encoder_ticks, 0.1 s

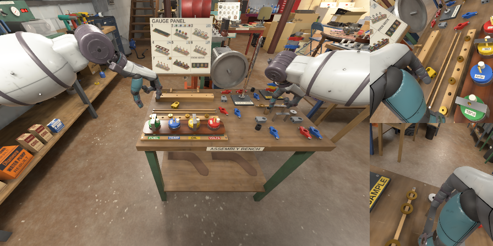R joints 128 56 -97 93 55 -103 136, 823 -485 52, 21 -5 -98, -13 -99 2, 37, tips 21 18 153, 22 97 155, 9 55 92. L joints 116 54 -71 111 82 -66 11, 747 150 135, 1 0 -100, -71 71 -1, 43, tips 21 -14 153, 21 -101 155, 9 -54 93. Torso joints 277. Base. Head 0 43. Camera 262 0 451, 73 0 -68, 0 -100 0
3502,2686,944,3101,2677,876,3590,37,21,18,153,22,97,155,9,55,92,3373,2667,1242,3307,2978,1301,2171,43,21,-14,153,21,-101,155,9,-54,93,277,0,0,2048,2049,2537

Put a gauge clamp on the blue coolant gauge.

3502,2686,944,3101,2677,876,3590,21,22,30,152,23,85,154,9,54,88,3373,2667,1242,3307,2978,1301,2171,43,21,-14,153,21,-101,155,9,-54,93,277,0,0,2048,2049,2537
